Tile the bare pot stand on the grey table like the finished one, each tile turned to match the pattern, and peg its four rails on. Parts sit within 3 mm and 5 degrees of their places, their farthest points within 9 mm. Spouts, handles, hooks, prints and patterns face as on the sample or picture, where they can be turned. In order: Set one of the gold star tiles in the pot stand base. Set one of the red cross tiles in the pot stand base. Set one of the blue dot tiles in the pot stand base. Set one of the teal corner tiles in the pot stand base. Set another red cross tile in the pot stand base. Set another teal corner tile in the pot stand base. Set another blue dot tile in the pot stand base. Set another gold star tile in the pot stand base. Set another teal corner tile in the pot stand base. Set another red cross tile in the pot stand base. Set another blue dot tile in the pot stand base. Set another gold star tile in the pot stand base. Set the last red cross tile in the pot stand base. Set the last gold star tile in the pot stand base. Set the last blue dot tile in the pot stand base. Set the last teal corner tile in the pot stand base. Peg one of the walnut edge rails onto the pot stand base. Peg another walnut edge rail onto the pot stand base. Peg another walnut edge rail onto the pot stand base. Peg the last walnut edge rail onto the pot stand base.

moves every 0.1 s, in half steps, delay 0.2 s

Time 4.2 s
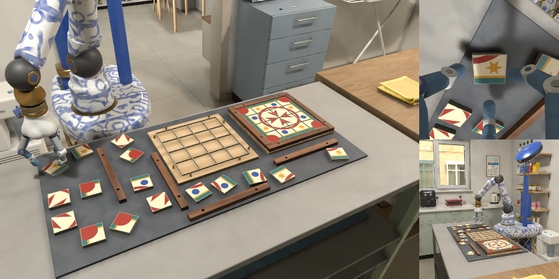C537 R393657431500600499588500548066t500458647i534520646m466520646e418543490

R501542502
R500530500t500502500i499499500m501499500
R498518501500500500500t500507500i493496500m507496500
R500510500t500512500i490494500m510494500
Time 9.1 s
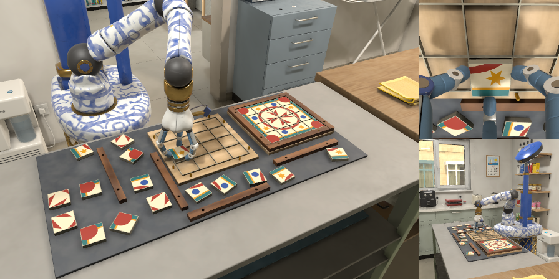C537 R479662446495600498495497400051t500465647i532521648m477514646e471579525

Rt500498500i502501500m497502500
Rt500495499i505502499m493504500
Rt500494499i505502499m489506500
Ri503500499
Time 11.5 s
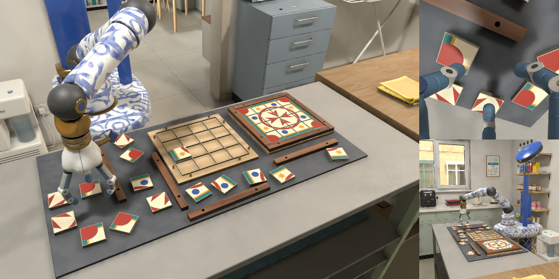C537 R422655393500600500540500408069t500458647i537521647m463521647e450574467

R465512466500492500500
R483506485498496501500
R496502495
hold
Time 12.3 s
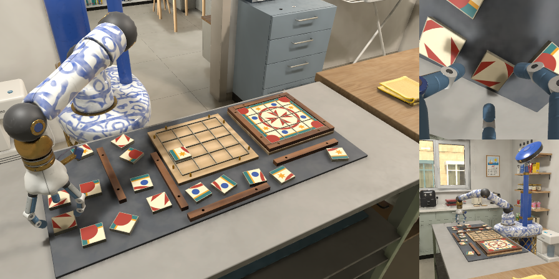C537 R414658385500600500546500411069t500458647i537521647m463521647e444578458

R501526502t500503500i497499500m503499500
R500516500t500508500i493496500m508496500
R500508500t500512500i489494500m511494500
R500504500t500512500i489494500m511494500
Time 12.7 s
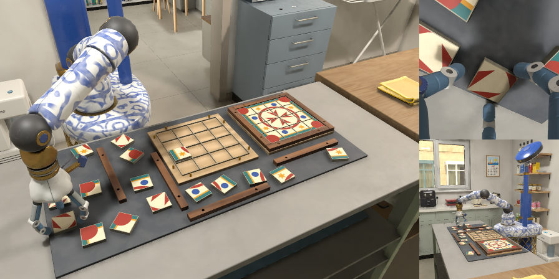C537 R414665385500600500545500411066t500459647i536521647m465520647e445580456

Rt500512500i500501500m500500499
Rt500512500i501501499
Rt500502498i492496497m509496497
Rt500501498i485492496m515492496
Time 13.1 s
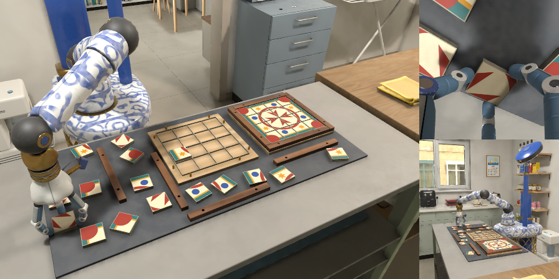C537 R414666385500600500545500411052t500475647i533519647m467518647e445580456

Rt500499498i485492496
Rt500502499i487496497m513496497
Ri487498497m513499497
hold
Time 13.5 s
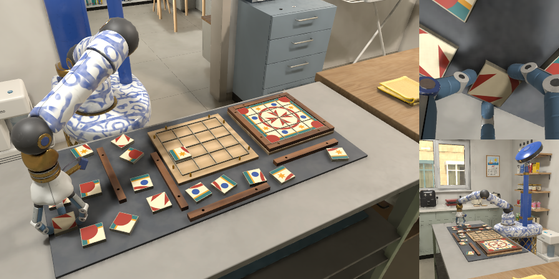C537 R414666385500600500545500411048t500473646i532515647m469514646e445580456

Ri487499497
R500494500t500502499
R500476500t500501500i488499498m511499498e502496506
R505456503500502500500t500500499i489499498m511500498
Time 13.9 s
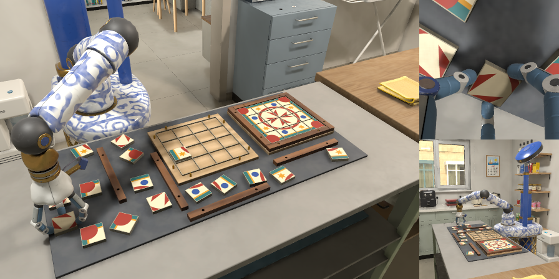C537 R414666385500600500545500411049t500474646i532516647m469515647e445580456

R524450520500512500500t500499500i489499498
R544454539500526500500i489500498m510500498
R569472557500540500500t500501500i491497498m509497498e548482566
R588492571500548500500m508497498e561492579
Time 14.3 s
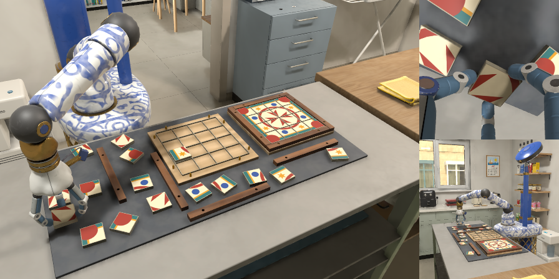C537 R419656389500600500536500407050t500473646i532517647m469516647e448575463

R594500578502552499500e562496586
R595500580502554499500e556500588
R594500578502554499500i492498498e550506591
R594500578502554499500e544510590
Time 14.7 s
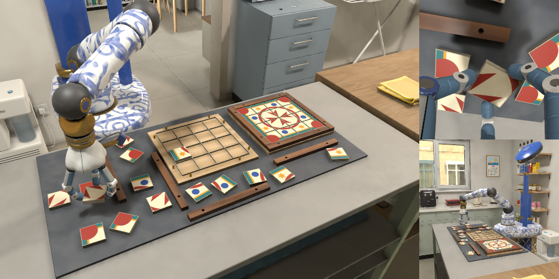C537 R439655406500600499498499400049t500474646i532516647m469515647e461574482

R594500578502554499500e539514589
R594500578502552499500e533518589
R594500578503552500500e528522588
R594500578502554499500e522524585
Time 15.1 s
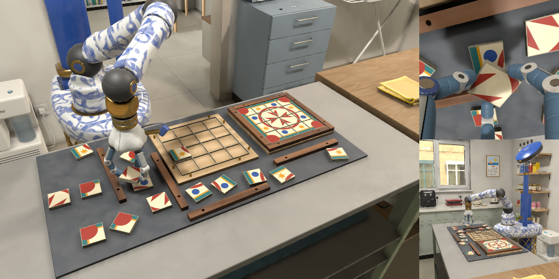C537 R457655421500600499463500407049t500474646i532516647m468515647e470577503

R594498578500554500500e515526583
R593500577500552500500e512528575
R586506572502550499500e509530565
R576510562502544499500m509499498e507528553
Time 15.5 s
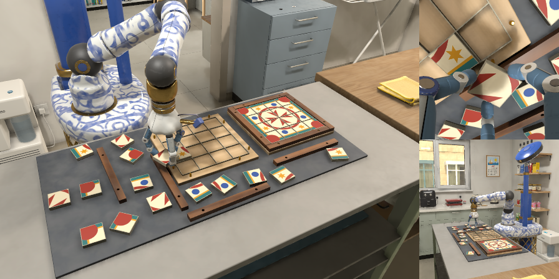C537 R481655441499600500426499433049t500474646i532516647m468515647e474583522

R558510546502532499500e505524537
R538510531502522499500
R520508515500512497500
hold
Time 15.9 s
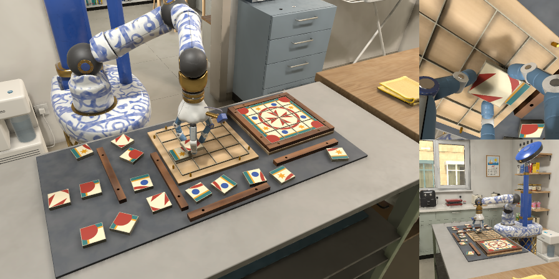C537 R493657452499600500412499452049t500474646i532516647m469515647e475589531

hold
hold
hold
R498502501503500495500
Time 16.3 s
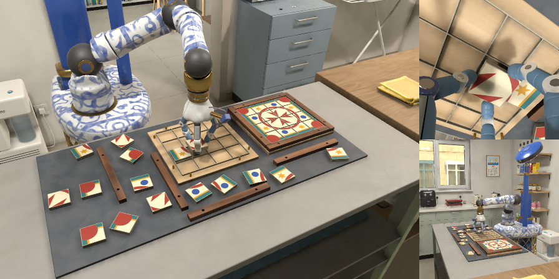C537 R494658453500600500411500455049t500474646i532516647m469516647e475589531

R498504501505500491500
R498504501502500493500
R498506501
R500512500
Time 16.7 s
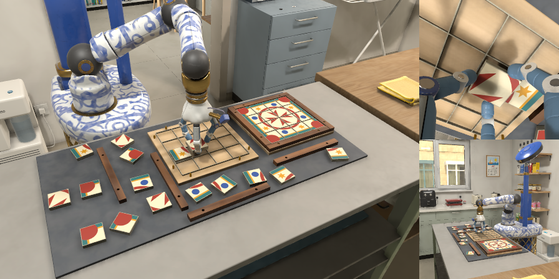C537 R494658453505600502411505455049t500474646i532516647m469516647e474587530

R500516500i494499499m506499499
R500514500i498500500m502500500
R500508500t500499500i501500500m499500500
R499504498t500498500i501501500m499501500
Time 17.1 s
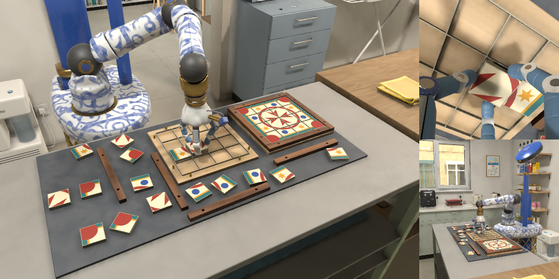C537 R494661453505600502411505455049t500474646i533516647m468516647e475588530

Rt500497500i501501500m499501500
Rt500497500i502501500m498502500
Rt500492500i504503499m496503499
Rt500488501i506505500m494505500
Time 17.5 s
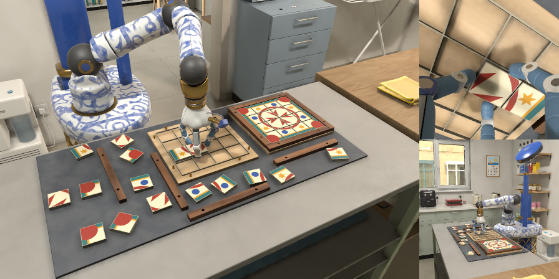C537 R494662453505600502411505455054t500471646i534517647m466517647e475589530

Rt500489501i503504500m497504500
Ri500502500m500502500
hold
R500496500
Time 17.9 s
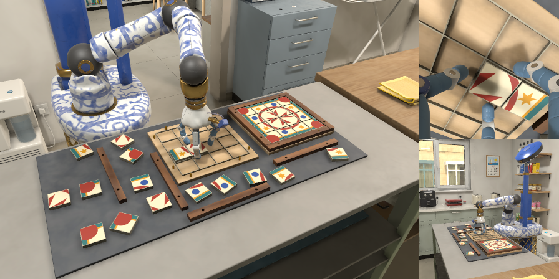C537 R494662453505600502411505455070t500459646i539521647m462521647e475589530

R500478500
R496462498
R479466481e499490486
R457478460501502502500
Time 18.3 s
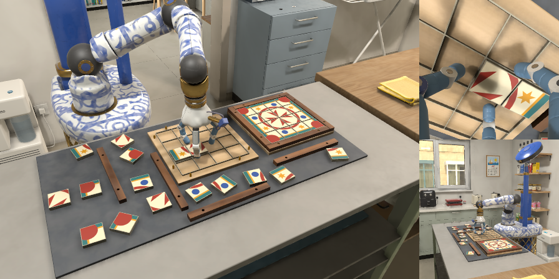C537 R494658453505600502411505455070t500458647i538522647m463521647e474586530

R434490438500504503500
R416496421498506504500e504494432
R409500416498506504500e504500422
R411502418498504504500e500500420
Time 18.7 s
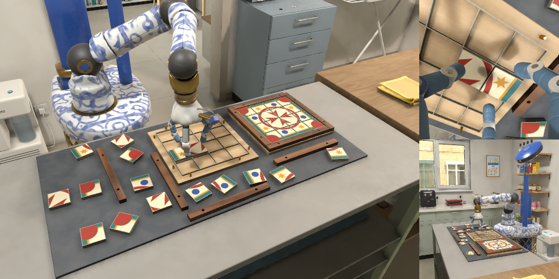C537 R483655442504600502410504457070t500458647i538522647m463521647e475584519

R416506424498504504500e497502423
R425510432498504504500e495506430
R444512450498504504500
R462512466
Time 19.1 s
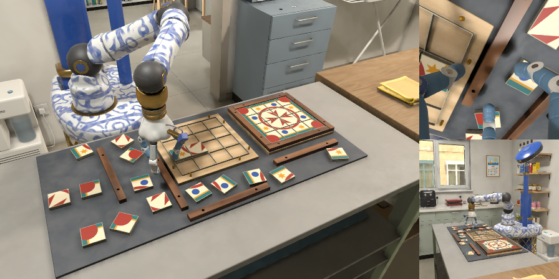C537 R463656423501600501408502461070t500458647i538522647m463521647e474585502

R482506484
R495502494
hold
hold
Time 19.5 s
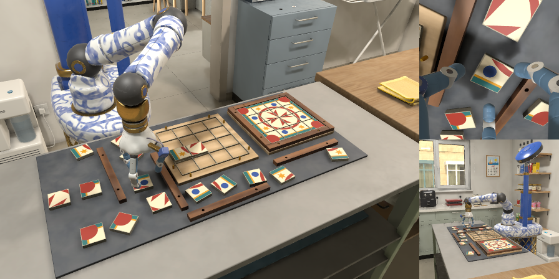C537 R458658418500600501408500462070t500458647i538522647m463521647e473585497

R497518503
R497534505498498501500
R497534503
R500526500t500503500i497499500m503499500
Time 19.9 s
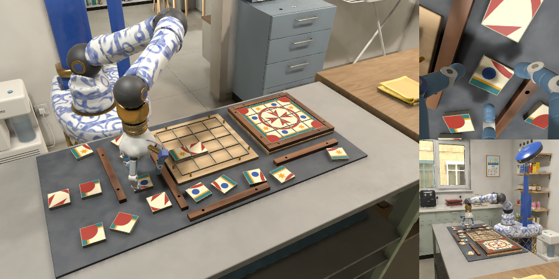C537 R457663419499600500408500461070t500458647i538522647m463521647e474587497

R500516500t500508500i492496500m508496500e506512498
R500508500t500512500i489494500m511494500e504510499
R500504500t500512500i489493500m511494500
Rt500512500i500500499m500500499
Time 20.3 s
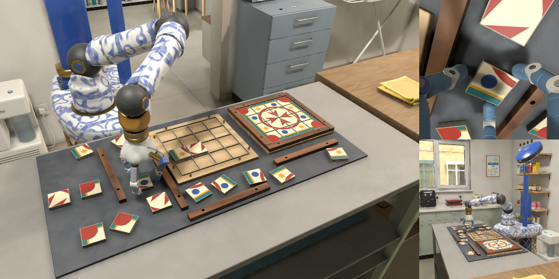C537 R457666418499600500408499461055t500468647i532518647m468518647e475589496

Rt500507500i497499499m503499499
Rt500502498i491496497m509496497
Rt500502497i486492496m514492496
Ri486493496m514493496
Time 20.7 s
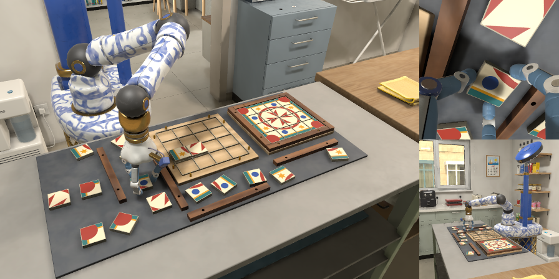C537 R457666419499600500408499461051t500472647i532518647m468517647e475589497

Rt500505499i487496497m513496497
Rt500505499
Ri488497497
Ri488497497
R500496500
R500476500t500503499i489498498m511498498
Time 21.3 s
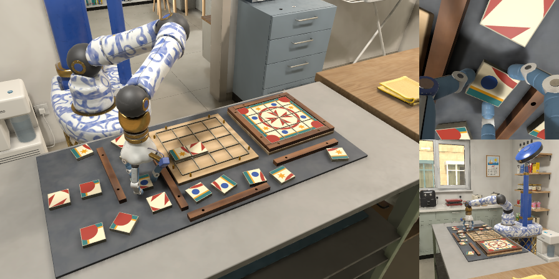C537 R457666419499600500408499461050t500472646i532516647m469516647e475589496

R501456504499496498500
R508454519500478500500t500502499i490499498m510498498
R516460539500458500500e493470542
R524474558501434502500m510498498e492468560
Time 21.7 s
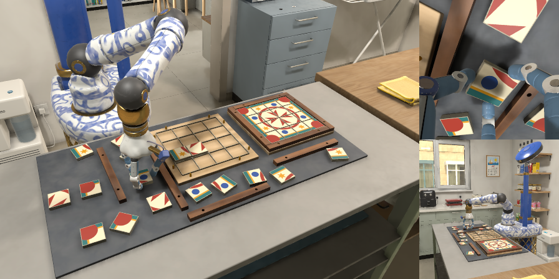C537 R458658421500600499413500451051t500472646i532517647m468517647e473584499

R529484571501416502500t500501500i491498498e485462571
R533494576503410500500m510499498e479460573
R533498579503410500500e475462571
R533500579503410500500i491499498e470462571
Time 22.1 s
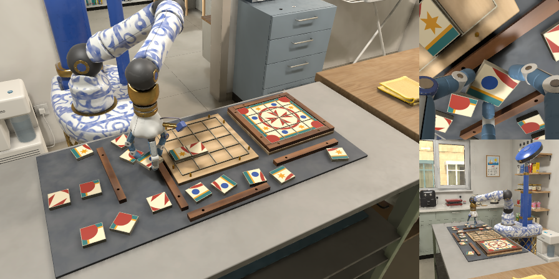C537 R464655435500600500451500413051t500472646i532517647m468517647e470576514

R534500578502412499500e465462565
R531506570502418499500e467468555
R525512562501426502500
R519512546501444502500m509498498
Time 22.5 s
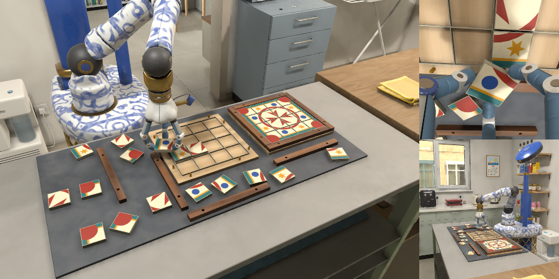C537 R471656454500600500522500403051t500472646i532518647m469517647e463569529

R514508533500464500500
R508504517502482499500
hold
hold
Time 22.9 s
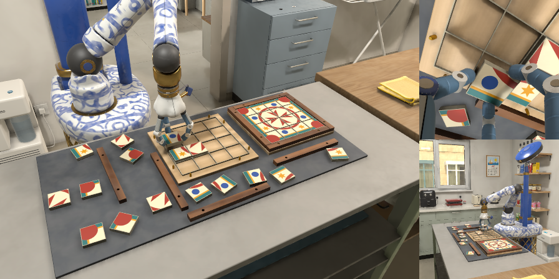C537 R474658460500600500545500411051t500472646i532518647m469517647e459565534

hold
R499506498498500501500
R499512498
R500516500497502500500
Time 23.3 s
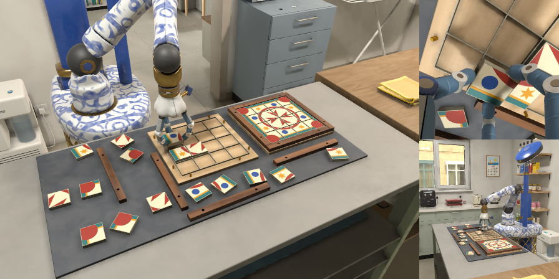C537 R474658460500600500545500411051t500472646i532518647m469517647e459566533

R498518501t500501500i493499499m507499499
R498514501t500501500i498500500m502500500
R499510498t500499500i501500500m499500500
Rt500498500i501501500m499501500
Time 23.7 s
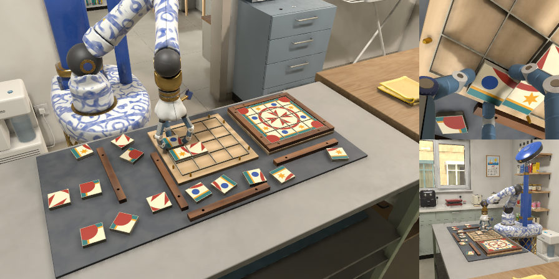C537 R474662460500600499544499410052t500472646i532518647m468518648e460567533

R500500500t500497500i501501500m499501500
Rt500497500i502501500m498501500
Rt500493500i504503499m496503499
Rt500489500i506504499m494504499
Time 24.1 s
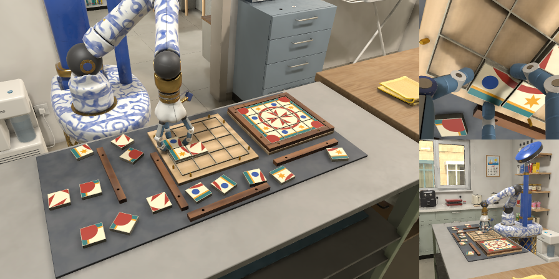C537 R474662460500600499544499410058t500468646i535519647m466519648e460567533

Ri503503499m497503499
Ri500501500m500501500
Rt500498500
R500496500
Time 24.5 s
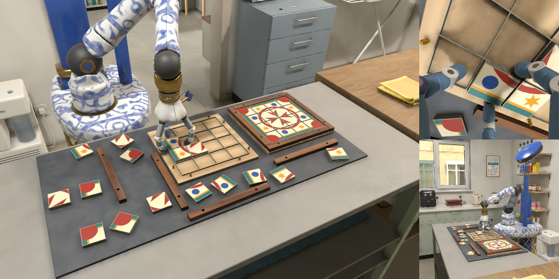C537 R474662460500600499544499410071t500458646i538522646m462522647e460567533

R500478500e496498508
R496462495e492494506
R487464474
R473476447
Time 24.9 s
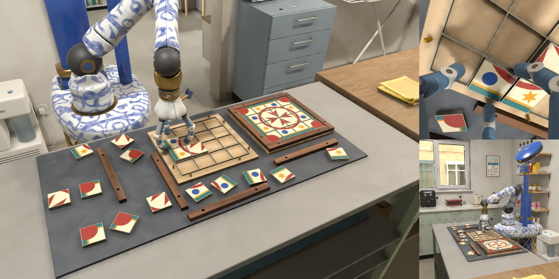C537 R473657459500600499544499410070t500458646i537522647m463521647e459566534

R459488417501502502500
R450496397e517504404
R445500387500502500500e517512397
R444500389e510514394
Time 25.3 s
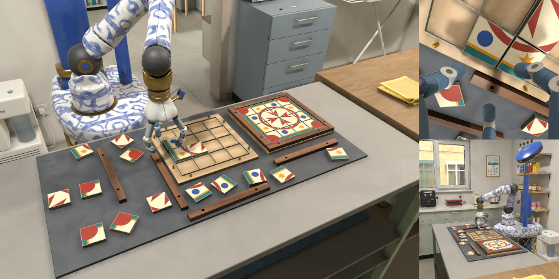C537 R466655442500600500543500410069t500458646i537522647m463521647e462565519

R444500389498502501500e501518393
R442500387498504501500e494522394
R442500387e487526392
R444500389499502498500e481530394
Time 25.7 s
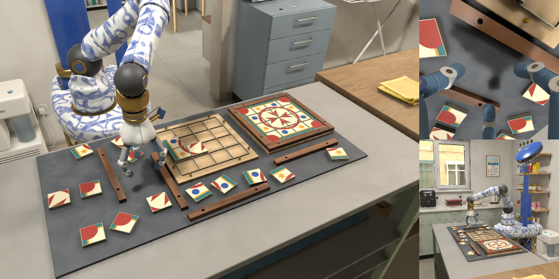C537 R454655417499600500542501409069t500458646i537522647m463521647e462569495

R445500387e473536396
R446500389497502500500e464540398
R451506398497502500500e459540407
R457510411499502498500e457540419
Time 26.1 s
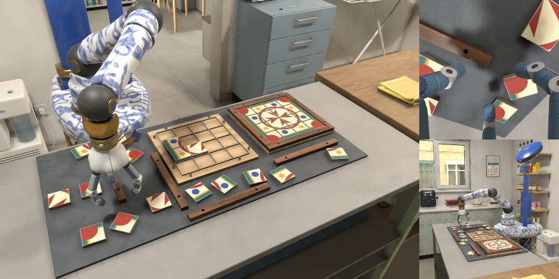C537 R441655393499600501540501408069t500458646i537522647m463521647e456577471

R468512431499502498500
R478512454
R491508479
R498502494
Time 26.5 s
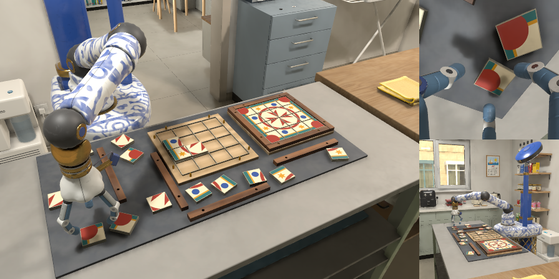C537 R433657377500600501539501408069t500458646i537522647m463521647e448585456

R502500499
hold
R503502500
R503516500
R504532499
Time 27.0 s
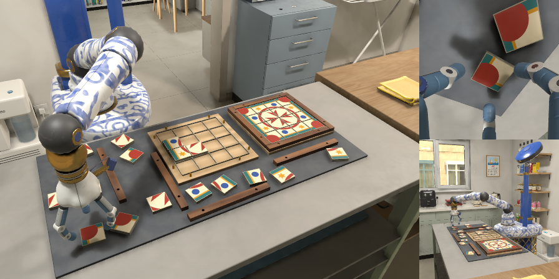C537 R434658376500600500539500408069t500458646i537522647m463521647e448585455

R504534499
R503526500498502501500t500503500i498498500m503498500
R500514500t500508500i493496500m507495500
R500508500500500500500t500512500i490494500m511494500
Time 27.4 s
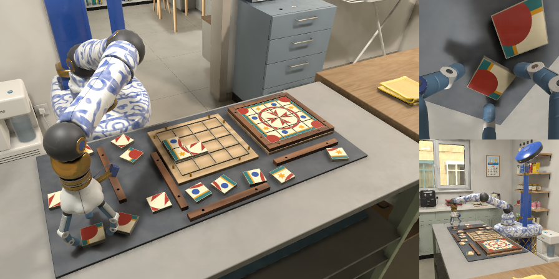C537 R434664376500600500539500408069t500458646i537522647m463521647e449588455

Rt500512500i489494500m511494500
Rt500512500i500500499m500501500
Rt500506500i497499499m503499499
Rt500502499i492496498m509496497
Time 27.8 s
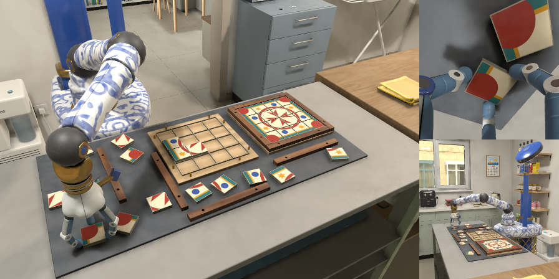C537 R434665376500600500539500408053t500470647i532518648m468517648e449588455

R500502500t500502497i487493496m515491495
Rt500503498i487494497m514492496
Rt500504498i488496497m513495497
hold
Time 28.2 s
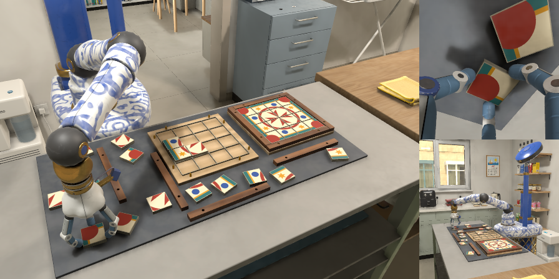C537 R434665376500600500539500408051t500472646i532517646m469516647e449588455

hold
R500476500i490498498m512497497
R503454503500498500500t500503499m511497497
R519450521501482502500t500502499i491499498e509474524
R540458543504464502500t500502500m510498498e524472540
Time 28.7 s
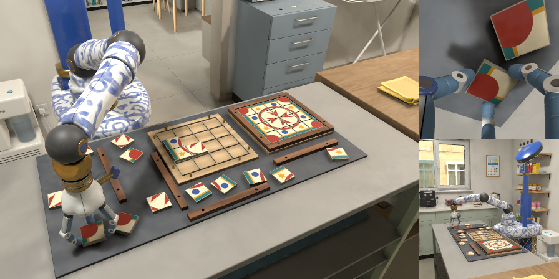C537 R435659377500600500541500409051t500472646i532517647m469517647e448586455

R563474565507446502500e532466556
R577490582510432502500t500502500e536466566
R583498587511426501500e532468569
R584500589512424498500e526470567
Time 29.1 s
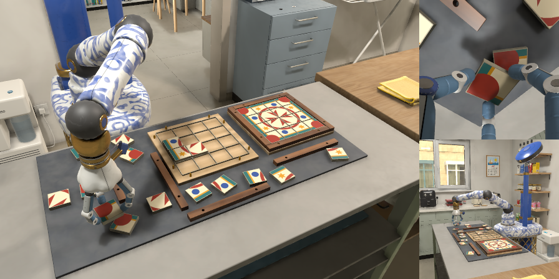C537 R449655392497600504576505435051t500471646i532517647m469517647e455579467

R584500589512424498500m509498498
R584500589512426498500t500501500i491499499
R583500587513426497500e511478552
R582500586515428496500e511484548
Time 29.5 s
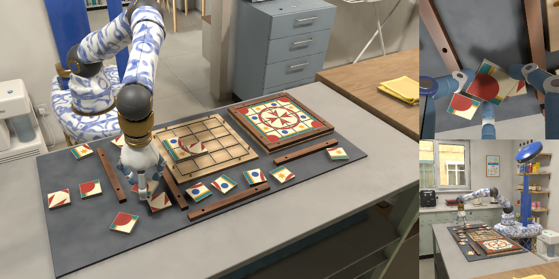C537 R467655412495599509599507487052t500471646i532518647m469517647e459572482

R577502579513434494500t500501499e506488539
R568504571511440494500t500502499i492496498m508496498e504490533
R551506554509454495500e505496522
R533510535507470497500
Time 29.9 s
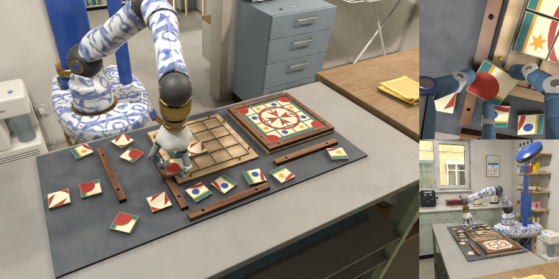C537 R483656429492599515593502536050t500473646i532517647m468516647e461569491

R517508517503486497500
hold
hold
hold
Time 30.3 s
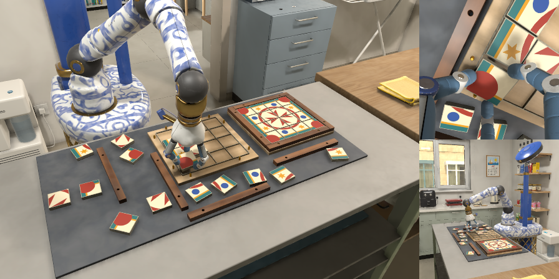C537 R486657433492598516589501545049t500473646i532516647m468515647e461569493

R504500499495498509500
R508500501487494518500
R507502502489494514500
R501504502
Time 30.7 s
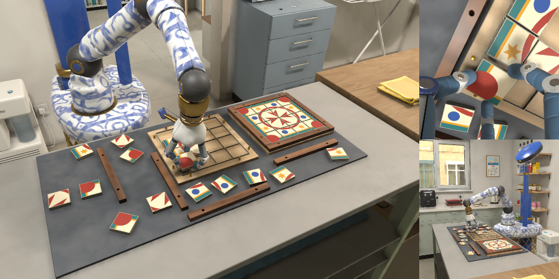C537 R487657433483598510588510547049t500473646i532516647m468515647e464570495

R499512498
R500518500i493499498
R500514500t500496501i495500499m505500499
R499508498t500489501i501503499m499504499
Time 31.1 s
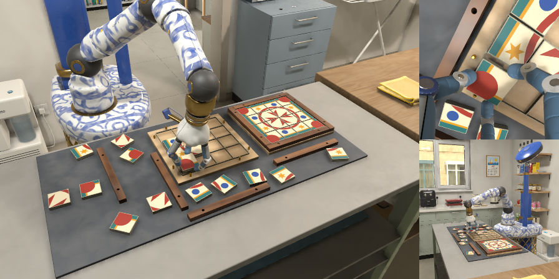C537 R487660433482598509587511547049t500473646i532516647m468515647e465572496

Rt500485501i504505500m495506500
R500502500i503505500m494506500
Ri503504500
Ri503504500
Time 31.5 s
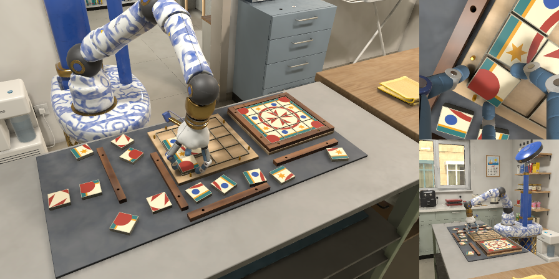C537 R487661432482598509587511547066t500459647i535519647m464521647e465572496

hold
hold
Ri501502500
hold
